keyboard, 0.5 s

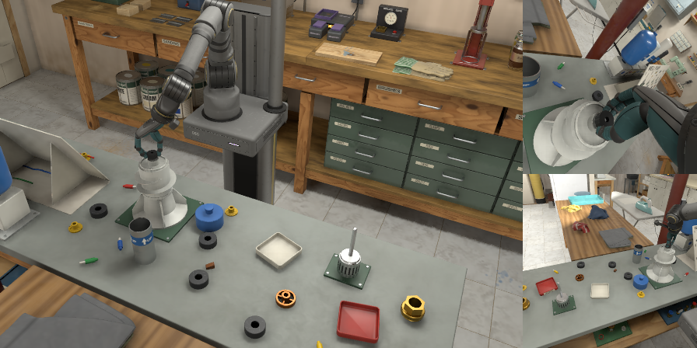R -302 785 1152, 10 99 -1, -99 10 -3, 23, tips 11 21 104, 20 57 105, 6 56 105. Base. Camera 1014, 1 60 80, 100 -2 0

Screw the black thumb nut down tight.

> f1 e63 x15
